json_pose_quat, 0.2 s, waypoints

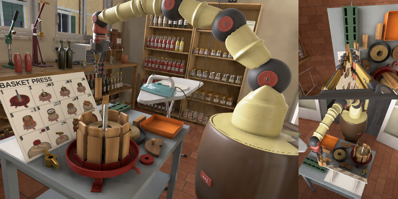R 521 -625 256, -1 1 -100, -68 73 1, 8. Base. Camera 644 466 460, -36 -89 -29, -93 34 11
{"arm": {"position": [0.521, -0.625, 0.256], "rotation": [0.002, 0.365, -0.931, -0.006], "gripper": 0.008}, "base": [0.000, 0.000, 0.000]}

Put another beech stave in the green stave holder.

{"arm": {"position": [0.521, -0.626, 0.211], "rotation": [0.001, 0.366, -0.931, 0.000], "gripper": 0.000}, "base": [0.000, 0.000, 0.001]}
